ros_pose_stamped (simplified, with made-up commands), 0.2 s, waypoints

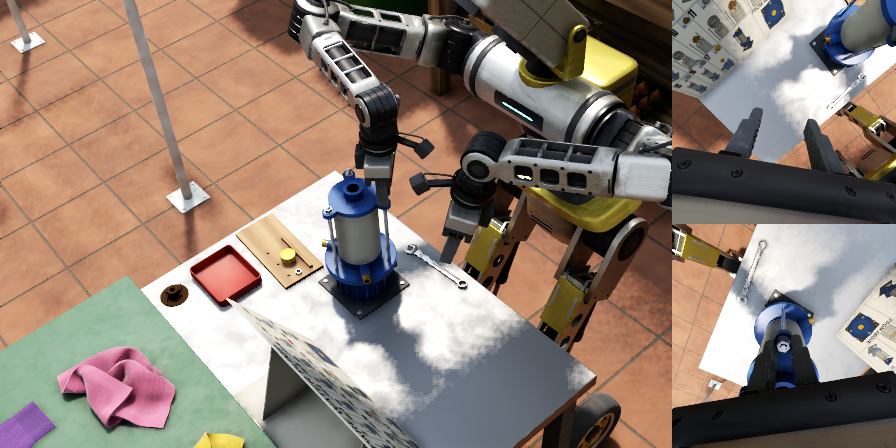R 359 -97 282, 0 0 -100, 72 70 0, 18. L 388 114 337, 15 -21 -97, -80 -59 0, 50. Base. Camera 1080 853 1438, -38 -59 -71, -78 62 -10
right_pose: {position: {x: 0.3591, y: -0.0969, z: 0.2821}, orientation: {x: -0.389, y: -0.921, z: -0.002, w: 0.000}}
right_gripper: {position: 0.0180}
left_pose: {position: {x: 0.3884, y: 0.1142, z: 0.3365}, orientation: {x: 0.885, y: -0.447, z: 0.116, w: 0.057}}
left_gripper: {position: 0.0498}
base: {forward: 0.0000, left: 0.0000, turn_left: 0.000}

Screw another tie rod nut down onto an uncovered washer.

right_pose: {position: {x: 0.3596, y: -0.0964, z: 0.2818}, orientation: {x: -0.168, y: -0.986, z: -0.001, w: 0.000}}
left_pose: {position: {x: 0.3885, y: 0.1142, z: 0.3367}, orientation: {x: 0.885, y: -0.447, z: 0.116, w: 0.058}}
base: {forward: 0.0001, left: 0.0000, turn_left: 0.000}
